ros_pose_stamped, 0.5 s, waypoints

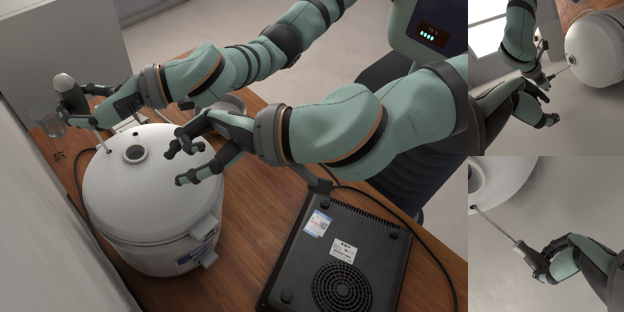R 763 -263 395, 39 -91 -11, 91 40 -9, 23, tips 12 20 105, 20 55 105, 6 55 105. L 723 -45 427, 85 -25 -47, 28 96 0, 15, tips 13 -20 104, 13 -59 105, 5 -37 62. Camera 834 185 778, -39 -45 -80, -76 65 1
right_pose: {position: {x: 0.7629, y: -0.2628, z: 0.3946}, orientation: {x: 0.382, y: 0.641, z: -0.392, w: 0.538}}
right_gripper: {position: 0.0230}
right_thumb: {thumb_x: 0.0122, thumb_y: 0.0196, thumb_z: 0.1045}
right_index: {index_x: 0.0198, index_y: 0.0551, index_z: 0.1052}
right_middle: {middle_x: 0.0062, middle_y: 0.0554, middle_z: 0.1054}
left_pose: {position: {x: 0.7233, y: -0.0450, z: 0.4270}, orientation: {x: 0.122, y: 0.848, z: -0.074, w: 0.510}}
left_gripper: {position: 0.0154}
left_thumb: {thumb_x: 0.0128, thumb_y: -0.0199, thumb_z: 0.1044}
left_index: {index_x: 0.0126, index_y: -0.0590, index_z: 0.1050}
left_middle: {middle_x: 0.0050, middle_y: -0.0368, middle_z: 0.0625}

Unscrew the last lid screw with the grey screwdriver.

right_pose: {position: {x: 0.7500, y: -0.2663, z: 0.3924}, orientation: {x: 0.273, y: 0.691, z: -0.273, w: 0.611}}
right_gripper: {position: 0.0085}
right_thumb: {thumb_x: 0.0173, thumb_y: 0.0376, thumb_z: 0.1005}
right_index: {index_x: 0.0184, index_y: 0.0443, index_z: 0.1016}
right_middle: {middle_x: 0.0052, middle_y: 0.0485, middle_z: 0.1026}
left_pose: {position: {x: 0.7235, y: -0.0460, z: 0.4269}, orientation: {x: 0.122, y: 0.848, z: -0.073, w: 0.510}}
left_gripper: {position: 0.0151}
left_thumb: {thumb_x: 0.0130, thumb_y: -0.0199, thumb_z: 0.1044}
left_index: {index_x: 0.0124, index_y: -0.0592, index_z: 0.1050}
left_middle: {middle_x: 0.0050, middle_y: -0.0367, middle_z: 0.0628}
